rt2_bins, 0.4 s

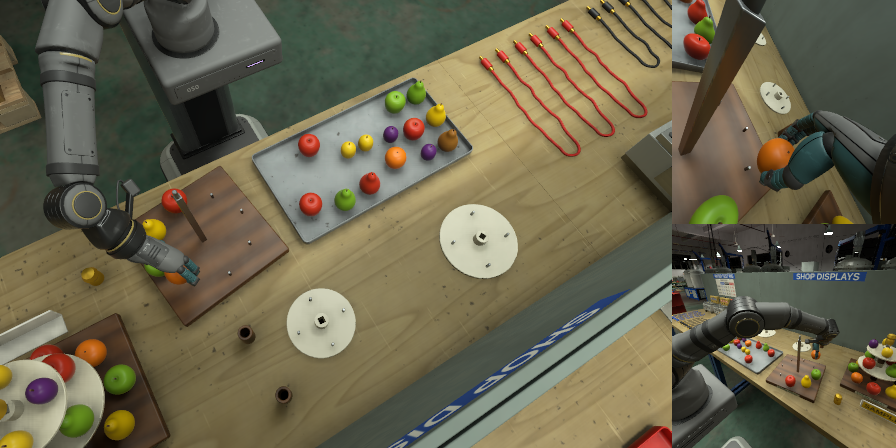R 573 -230 127, -1 1 -100, 84 55 0, 43, tips 13 9 105, 17 64 106, 3 65 105. Base. Camera 890 -145 909, -30 24 -92, 51 86 6

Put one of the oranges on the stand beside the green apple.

0 128 128 106 128 128 121 166 128 128 128 128 128 128 128 128 128 128 128 128
